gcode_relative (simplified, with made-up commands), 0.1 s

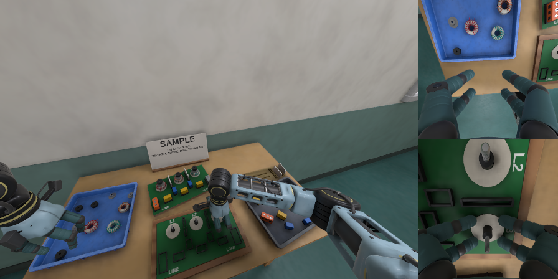R 401 -100 7, 0 0 -100, 99 11 0, 28, tips 19 -23 109, 19 21 109, -19 21 109, -19 -23 109. L 347 324 175, 0 0 -100, 0 -100 0, 44, tips 19 30 131, 19 -30 131, -19 -30 131, -19 31 131. Base. Camera 139 -15 587, 80 -15 -58, -19 -98 0

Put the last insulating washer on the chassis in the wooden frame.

T1 G91 G1 X0.0 Y0.0 Z0.0 A0.0 B0.0 C0.0 S32.4
T2 G91 G1 X0.0 Y0.0 Z0.0 A0.0 B0.0 C0.0 S44.5
